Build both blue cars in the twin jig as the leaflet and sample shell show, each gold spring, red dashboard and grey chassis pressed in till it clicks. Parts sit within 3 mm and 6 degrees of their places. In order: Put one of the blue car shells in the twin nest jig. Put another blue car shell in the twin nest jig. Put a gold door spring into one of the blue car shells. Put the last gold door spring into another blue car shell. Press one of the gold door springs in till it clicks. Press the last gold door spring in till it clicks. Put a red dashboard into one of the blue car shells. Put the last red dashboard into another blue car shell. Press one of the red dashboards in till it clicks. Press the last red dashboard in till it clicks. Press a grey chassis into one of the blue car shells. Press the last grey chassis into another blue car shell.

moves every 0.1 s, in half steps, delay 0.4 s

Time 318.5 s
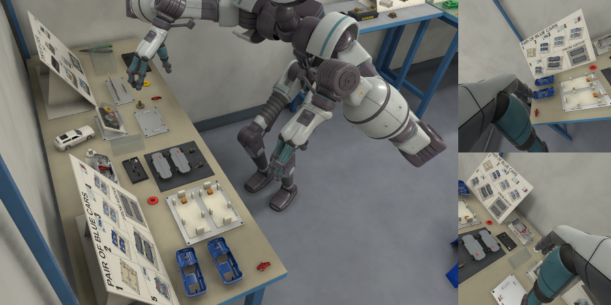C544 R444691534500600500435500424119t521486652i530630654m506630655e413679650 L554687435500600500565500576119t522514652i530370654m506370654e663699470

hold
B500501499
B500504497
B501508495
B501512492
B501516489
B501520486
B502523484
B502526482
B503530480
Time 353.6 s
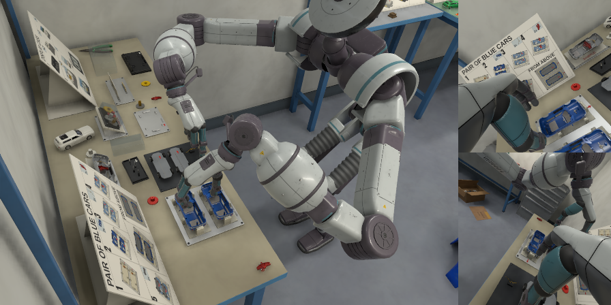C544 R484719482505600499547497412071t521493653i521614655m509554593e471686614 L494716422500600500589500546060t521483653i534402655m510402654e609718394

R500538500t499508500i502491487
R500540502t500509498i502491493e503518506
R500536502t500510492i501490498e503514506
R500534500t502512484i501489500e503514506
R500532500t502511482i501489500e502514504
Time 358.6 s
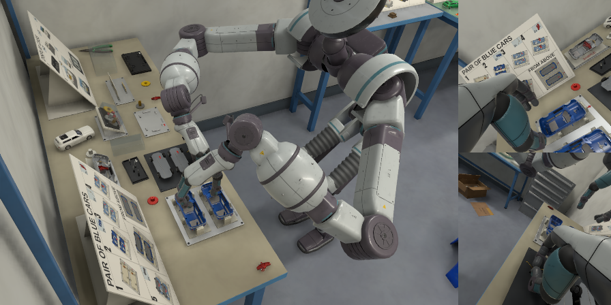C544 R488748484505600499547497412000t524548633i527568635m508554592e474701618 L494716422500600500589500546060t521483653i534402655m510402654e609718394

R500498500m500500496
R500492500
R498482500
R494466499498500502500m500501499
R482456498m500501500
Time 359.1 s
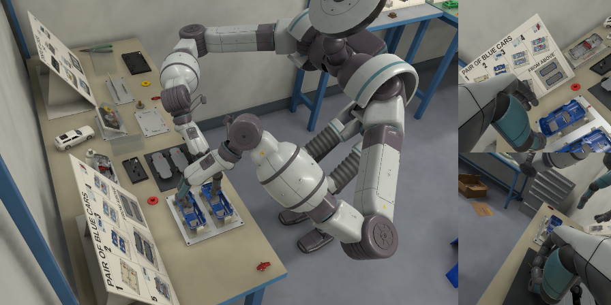C544 R488748484505600499547497412000t524548633i527568635m509554586e474701618 L494716422500600500589500546060t521483653i534402655m510402654e609718394

R449466492500502500500m500500501
R416482488e496488480
R397496484500504500500e495492474
R395498483e494492468
R404502486500504502500e496498468
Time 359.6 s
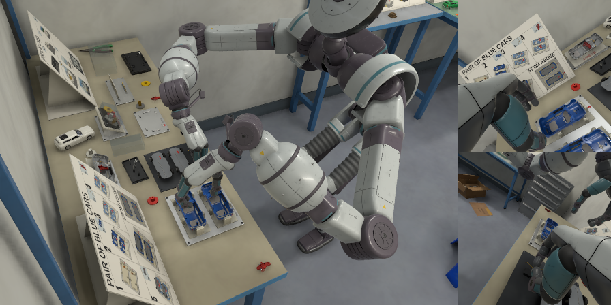C544 R485741484504600498547496412000t524548633i527568635m509555584e473698618 L494716422500600500589500546060t521483653i534402655m510402654e609718394

R418502488500504502500e496498470
R440508491t501502499e497500476
R463512494
R484506498m500501499
R494502501
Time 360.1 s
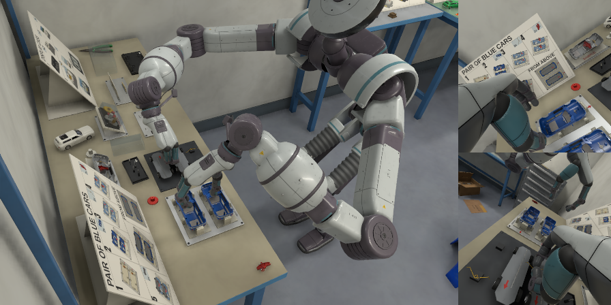C544 R461739481505600498544496410000t524548633i527568635m509554585e472697611 L494716422500600500589500546060t521483653i534402655m510402654e609718394

Rm500501500
Rm500500501
R502502500
R502510500
R504516501500500498500
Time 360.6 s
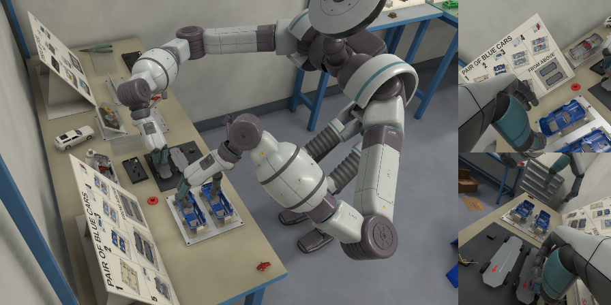C544 R454741480505600498543496410000t525548633i527568635m509555584e472697607 L494716422500600500589500546060t521483653i534402655m510402654e609718394

R504518501
R502514500
hold
hold
Rt500501499
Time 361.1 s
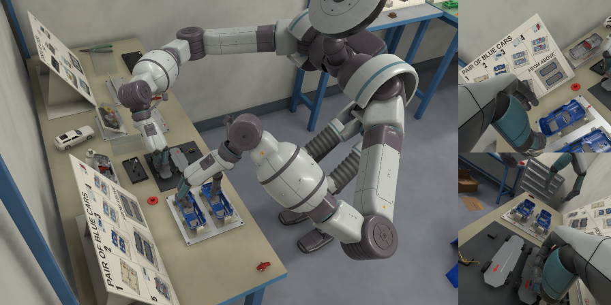C544 R454743480505600498543496410000t525548633i527568635m509555585e472698608 L494716422500600500589500546060t521483653i534402655m510402654e609718394

Rt500501500i500499500
Rt500499500i500500499
Ri500501500
Rt500499500
Rt500498500i500503500m500500501
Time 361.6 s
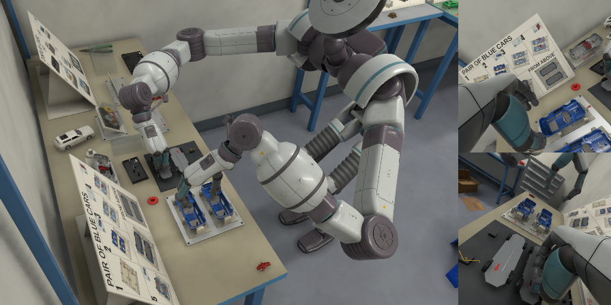C544 R454744480505600498543496410000t525548633i527568635m509555585e472699608 L494716422500600500589500546060t521483653i534402655m510402654e609718394

Rt500496500i499504500m500500502
hold
hold
hold
hold
